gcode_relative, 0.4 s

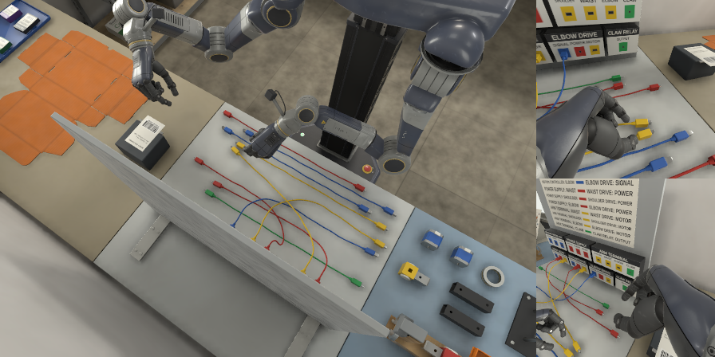R 415 -367 273, -1 61 -79, 96 23 17, 12, tips 15 27 124, 15 66 126, 6 43 74, -10 41 66, -21 40 59. L 337 -181 61, 0 -60 -80, -100 0 0, 12, tips 15 -28 124, 15 -66 125, 7 -44 74, -10 -40 66, -21 -39 60. Base. Camera 739 180 1056, -31 -23 -92, -54 84 -3

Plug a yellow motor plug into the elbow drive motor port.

T1 G91 G1 X0.0 Y0.0 Z0.0 A0.0 B0.0 C0.0 S12.7
T2 G91 G1 X0.0 Y-11.9 Z-20.5 A0.0 B0.0 C0.0 S11.7
